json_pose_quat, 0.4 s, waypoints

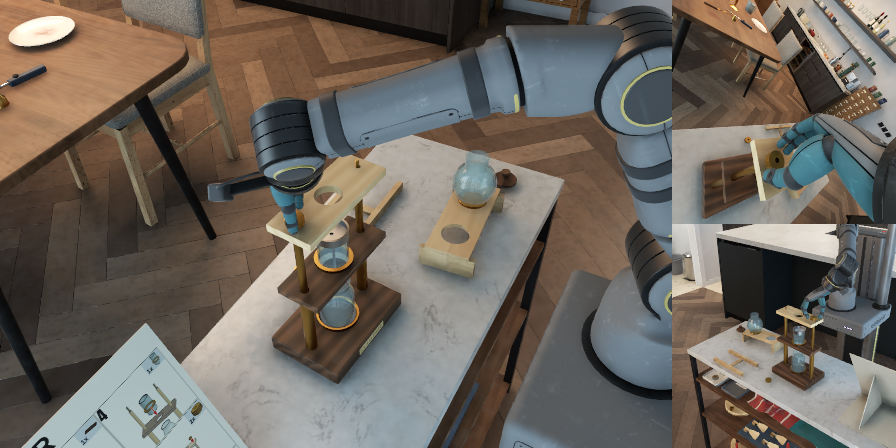R 494 133 309, 0 0 -100, 58 -81 -1, 32, tips 12 17 105, 18 62 105, 3 62 105. Base. Camera 117 589 843, 41 -60 -69, -85 -52 -5
{"arm": {"position": [0.494, 0.133, 0.309], "rotation": [0.003, -0.952, -0.307, 0.002], "gripper": 0.032, "thumb": [0.012, 0.017, 0.105], "index": [0.018, 0.062, 0.105], "middle": [0.003, 0.062, 0.105]}, "base": [0.000, 0.000, 0.000]}

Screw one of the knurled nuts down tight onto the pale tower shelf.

{"arm": {"position": [0.491, 0.135, 0.309], "rotation": [0.001, -0.694, -0.720, 0.002], "gripper": 0.033, "thumb": [0.013, 0.017, 0.105], "index": [0.017, 0.062, 0.105]}}
